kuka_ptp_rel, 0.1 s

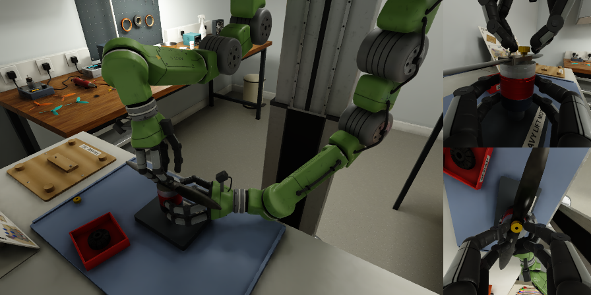R joints 1 -24 84 45 138 140 -69, 465 -157 163, -7 19 -98, -95 -30 1, 22, tips 18 -20 147, 18 19 147, -18 19 146, -18 -19 146. L joints -27 2 -12 79 131 -44 -24, 466 -146 85, 51 -86 0, -86 -51 0, 49, tips 18 32 146, 18 -33 146, -18 -34 146, -18 33 146. Torso joints 833. Base. Camera 784 212 549, -69 -46 -56, -56 83 0

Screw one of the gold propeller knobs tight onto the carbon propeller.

R: PTP_REL {A1 -0.40, A2 0.98, A3 -0.43, A4 -1.20, A5 -1.57, A6 0.97, A7 -7.59}
L: PTP_REL {A1 0.00, A2 0.25, A3 -0.15, A4 -0.55, A5 0.57, A6 -0.25, A7 -0.56}
L: GRIP(34.4)
SET_torso({t1 2.1})
